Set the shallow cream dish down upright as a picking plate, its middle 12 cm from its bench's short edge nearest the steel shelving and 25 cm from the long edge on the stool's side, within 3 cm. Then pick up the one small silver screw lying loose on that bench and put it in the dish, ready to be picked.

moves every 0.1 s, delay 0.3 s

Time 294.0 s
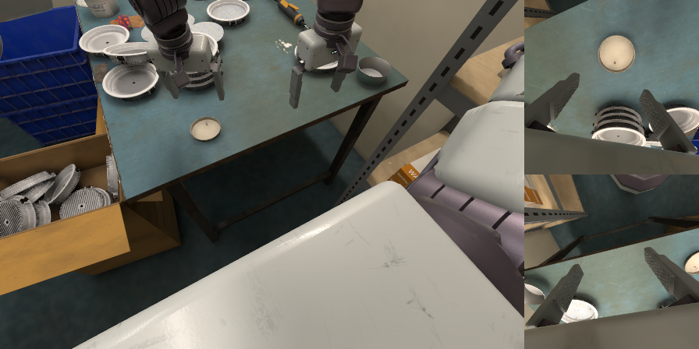C561 R530594355500600500412500453104e578496326 L461599360503599515400502506104e435517294

hold
hold
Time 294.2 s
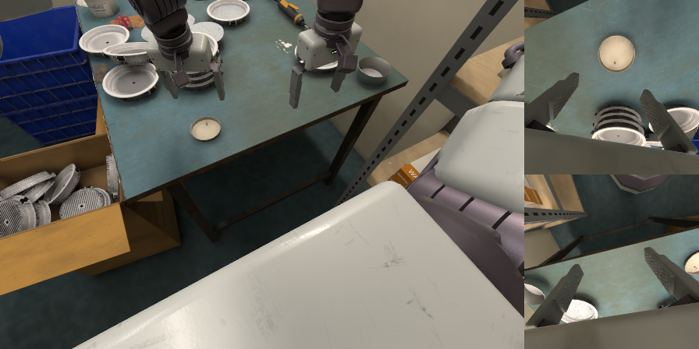C561 R530594355500600500412500453104e578496326 L461599360503599515400502506104e435517294

hold
hold
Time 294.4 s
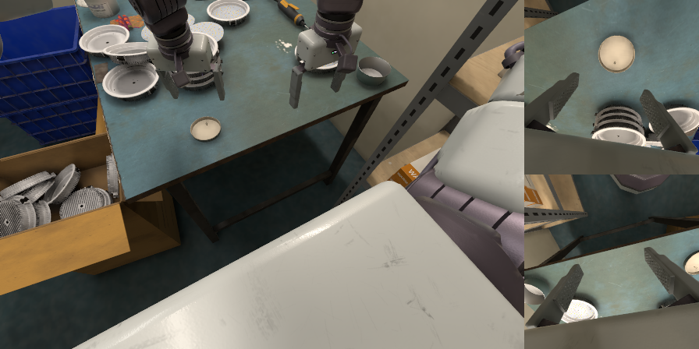C561 R530594355500600500412500453104e578496326 L461599360503599515400502506104e435517294

hold
hold
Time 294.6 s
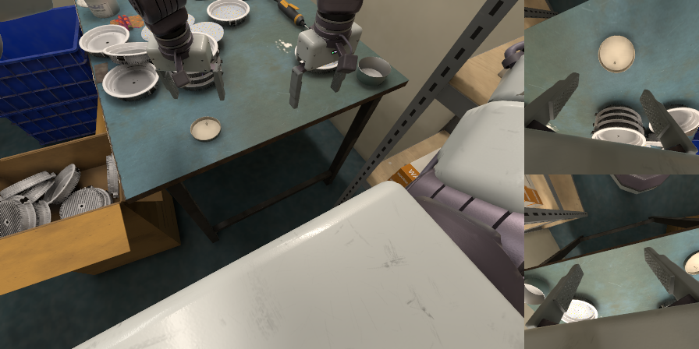C561 R530594355500600500412500453104e578496326 L461599360503599515400502506104e435517294

hold
hold
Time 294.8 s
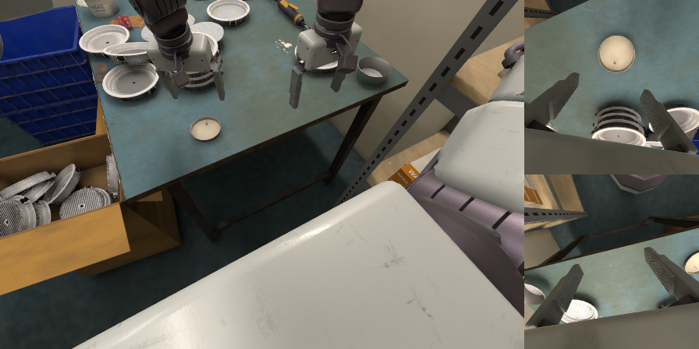C561 R530594355500600500412500453104e578496326 L461599360503599515400502506104e435517294

done
